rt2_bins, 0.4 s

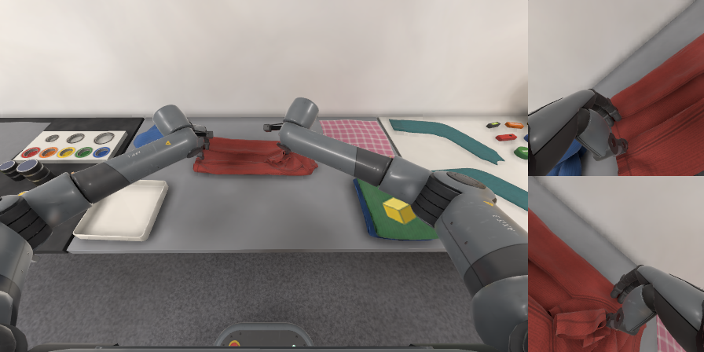R 698 -81 819, -2 -2 -100, 100 1 -2, 29, tips 17 24 124, 26 70 124, 6 70 125, -15 70 121. L 681 218 811, -1 0 -100, -100 0 1, 33, tips 17 -22 123, 26 -72 124, 6 -72 124, -15 -72 121. Base. Head 0 50. Camera 128 0 1332, 64 0 -77, 0 -100 0

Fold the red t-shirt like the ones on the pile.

0 133 130 149 128 127 128 160 128 126 128 128 131 128 128 130 128 128 130 128 144 126 144 128 126 128 161 128 128 128 128 127 128 128 127 128 128 128 128 128 128 128 128 128
